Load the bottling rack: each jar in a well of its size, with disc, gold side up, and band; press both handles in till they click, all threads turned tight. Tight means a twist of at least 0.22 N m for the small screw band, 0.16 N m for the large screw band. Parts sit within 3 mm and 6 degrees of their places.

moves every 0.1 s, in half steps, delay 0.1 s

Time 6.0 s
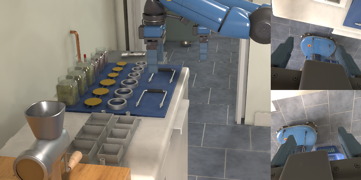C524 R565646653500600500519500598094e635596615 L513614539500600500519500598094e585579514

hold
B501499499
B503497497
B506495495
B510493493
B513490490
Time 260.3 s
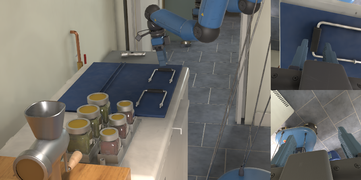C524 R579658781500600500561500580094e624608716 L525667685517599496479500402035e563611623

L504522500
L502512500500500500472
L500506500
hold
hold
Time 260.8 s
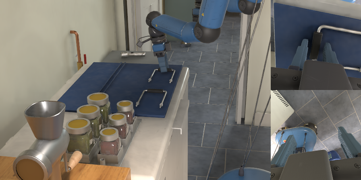C524 R579658781500600500561500580094e624608716 L526672685517598496479500402035e563611623

hold
hold
hold
hold
L502484498
L500466496500498502500
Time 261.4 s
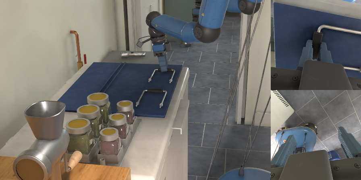C524 R579658781500600500561500580094e624608716 L526672685517598496479500402018e563611623

L491454477496484508500
L481448451491470514500
L468450422489454521500
L460458398486442527500
L458462388486438529500
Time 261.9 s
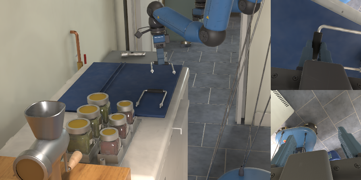C524 R579658781500600500561500580094e624608716 L520659672505600493507493401018e567612616

L456462385486438529500
L456462383488440529500
L458464384488440529500
L458464384488440527500
L458462384488440527500
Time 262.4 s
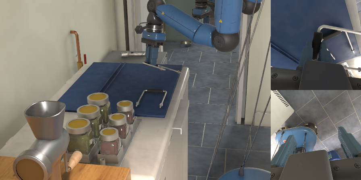C524 R579658781500600500561500580094e624608716 L509649640485597480563494423018e577614604

L460460384488438527500
L463460382488438527500
L463462382490440528500
L462460384490440528500
L460458384488440529500
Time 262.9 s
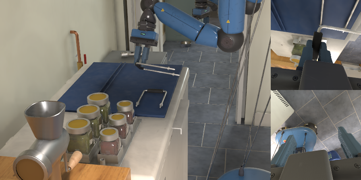C524 R579658781500600500561500580094e624608716 L498638607479590462595510471018e580614603

L462458384488442531500
L463460382490444534500
L463458382488446535500
L465458382486448537500
L463460382486450539500
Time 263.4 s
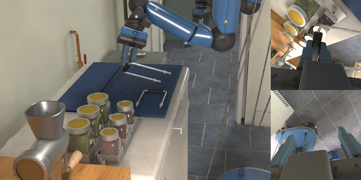C524 R579658781500600500561500580094e624608716 L488627575479578442589540521018e574614604

L463460382482452541500
L463462382478456543500
L463466380473460545500
L465470376467464544500
L467480376458472542500
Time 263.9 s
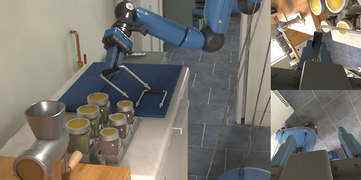C524 R579658781500600500561500580094e624608716 L478617541481556420551576541018e564613602

L467492376448480535500
L467504382440492527500
L466516392441504521500
L459536410461518526500
L454552425482528533500
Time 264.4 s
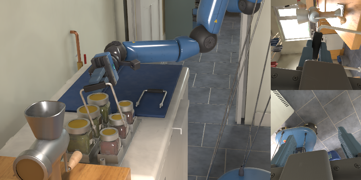C524 R579658781500600500561500580094e624608716 L468618509479505402522598500018e556611596

L465552450500526530500
L475540475513520523500
L486520491511510513500
L496506498504504504500
hold
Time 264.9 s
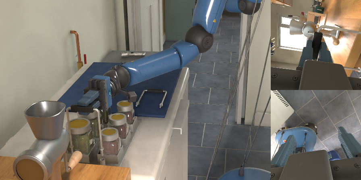C524 R579658781500600500561500580094e624608716 L461628499463500407500600500018e552609590

hold
L500508502
L500516502
L498520500
L498520500
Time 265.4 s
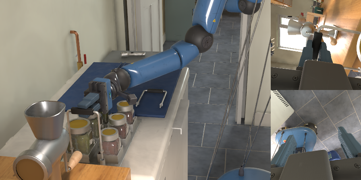C524 R579658781500600500561500580094e624608716 L461631500462500407500600500018e552609590

L500520500
L500520500
L500518500
L500516500
L500510500
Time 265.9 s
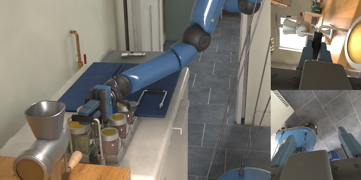C524 R579658781500600500561500580094e624608716 L461636500462500407500600500018e549608589

hold
hold
hold
L500510500
L502516500
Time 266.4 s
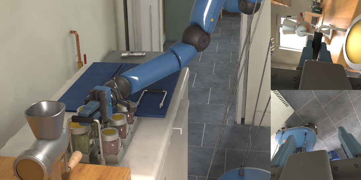C524 R579658781500600500561500580094e624608716 L461636500462500407500600500018e549608589

L502520500
L500526498
hold
hold
L500518500
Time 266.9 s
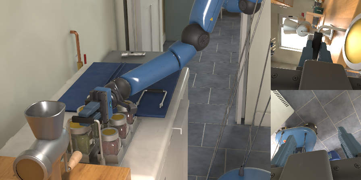C524 R579658782500600500561500580094e624608716 L461637500462498407499600498018e548607588

L500510500
L500504500
L500498500
L500496500
hold
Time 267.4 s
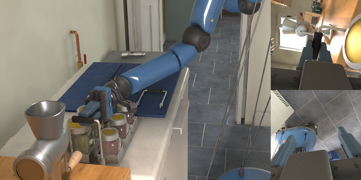C524 R579658781500600500561500580094e624608716 L461637500462500407500600500018e549608589

hold
L500496500500500500515
hold
hold
hold
hold
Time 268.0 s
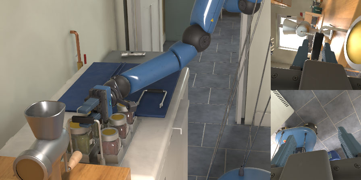C524 R579658781500600500561500580094e624608716 L461636500462500407500600500033e549608589

hold
hold
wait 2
L507500512
L512500529500500498503
L521502549499504486500
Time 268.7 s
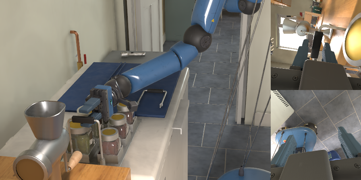C524 R579658781500600500561500580094e624608716 L462636502462500407500600500033e550608590

L529504564498506472500
L536506576497510454500
L537508584497514440500
L541512592498516434500
L541516598498516432500
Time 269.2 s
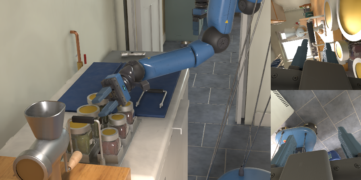C524 R579658781500600500561500580094e624608716 L471638522457515411540592497036e568613600

L542518605498520428500
L544518607498522424500
L546518609498526424500
L546518609500532424500
L546520609500538426500
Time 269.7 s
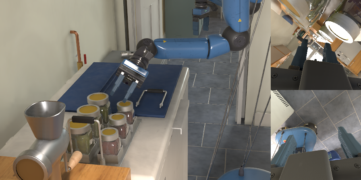C524 R579658781500600500561500580094e624608716 L484643552459544420588544480036e586613605

L546520611500546430500
L548522611502554436500
L548522611503564442500
L550522611507570448500
L552522613513572455500
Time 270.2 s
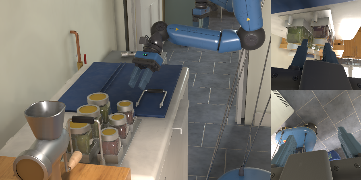C524 R579658781500600500561500580094e624608716 L497648583458570442575490435036e598611599

L552524613516574457500
L550524613520576459500
L550524611522576463500
L548524605526572465500
L541520586524560471500
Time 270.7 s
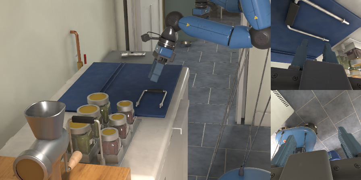C524 R579658781500600500561500580094e624608716 L512655614463592486507487401036e606608591

L527514558517542481500
L514510533511524489500
L503504512506508494500
hold
hold
